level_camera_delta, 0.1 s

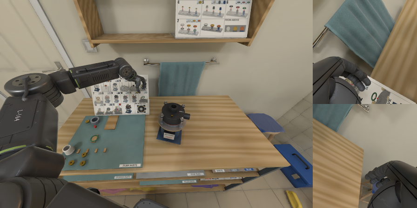R 478 230 146, 0 100 0, 31 0 95, 81, tips 13 -10 103, 18 89 104, 3 90 105, -11 90 102, -24 88 86. L -96 372 547, 0 100 0, -49 0 -87, 32, tips 13 -17 104, 20 -62 105, 5 -62 105, -8 -34 56, -18 -33 50. Base. Head 18 42. Camera 613, 0 67 74, 100 0 0

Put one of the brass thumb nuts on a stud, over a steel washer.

R500500500500500500500 L427517508500492500503t500502500i500499500m500499500r500500500l500500500 B500500500
